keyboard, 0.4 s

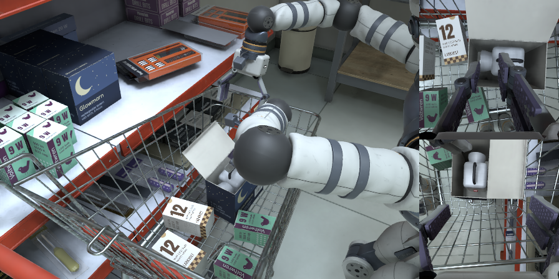R 83 600 913, -19 95 -24, -84 -4 53, 106. L 61 684 768, -34 88 33, 53 -11 84, 27. Camera 939, 0 62 78, 100 0 0

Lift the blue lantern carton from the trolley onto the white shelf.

R> a27 f14 s21 L> a17 f20 s30
